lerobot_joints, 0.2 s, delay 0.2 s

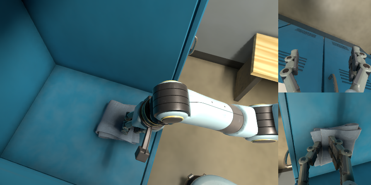R joints 24 8 103 3 -109 103, 532 -301 1037, 31 -8 -95, 92 -21 32, 20. L joints 23 0 77 0 -100 0, 501 241 879, 0 0 -100, 0 100 0, 104. Torso joints 583. Camera 540 -108 1636, -5 -46 -89, -100 4 3
{"right_j1.pos": 24.4, "right_j2.pos": 7.9, "right_j3.pos": 103.0, "right_j4.pos": 3.4, "right_j5.pos": -108.6, "right_j6.pos": 102.8, "right_grip.pos": 19, "left_j1.pos": 23.3, "left_j2.pos": 0.0, "left_j3.pos": 77.4, "left_j4.pos": 0.0, "left_j5.pos": -100.3, "left_j6.pos": 0.0, "left_grip.pos": 100, "t1.pos": 582.8}

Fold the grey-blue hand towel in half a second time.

{"right_j1.pos": 23.3, "right_j2.pos": 7.8, "right_j3.pos": 104.3, "right_j4.pos": 3.3, "right_j5.pos": -108.8, "right_j6.pos": 102.9, "right_grip.pos": 7, "left_j1.pos": 23.3, "left_j2.pos": 0.0, "left_j3.pos": 77.3, "left_j4.pos": 0.0, "left_j5.pos": -100.3, "left_j6.pos": 0.0, "left_grip.pos": 100, "t1.pos": 582.7}
